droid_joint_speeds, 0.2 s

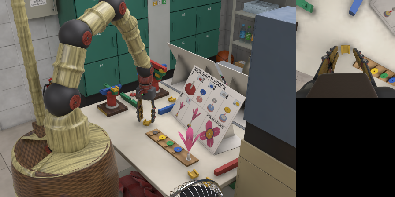R joints -31 28 38 87 0 27 -9, 505 289 45, -1 0 -100, 64 -77 0, 56. Torso joints 291. Base. Camera -177 -1082 983, 40 79 -47, 88 -47 -3

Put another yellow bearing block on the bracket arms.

[0.00, 0.12, 0.04, -0.06, 0.00, -0.09, 0.00, 0.68, 0.000, 0.000, 0.000, 0.00]
